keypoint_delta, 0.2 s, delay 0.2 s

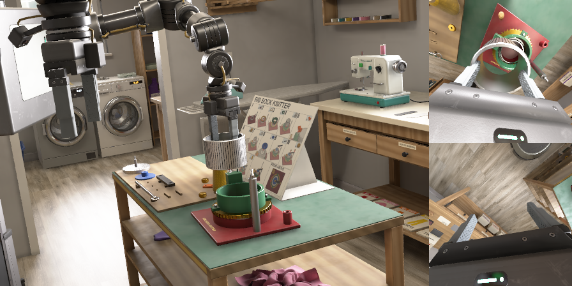R -213 130 821, 0 100 0, 8 0 100, 110. L -6 328 1489, 0 100 0, 55 0 -84, 84. Base. Camera 557, -2 22 98, 99 10 0

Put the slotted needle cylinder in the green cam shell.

R499500500500500500501500500 L527526461513499478489499523 B500500500
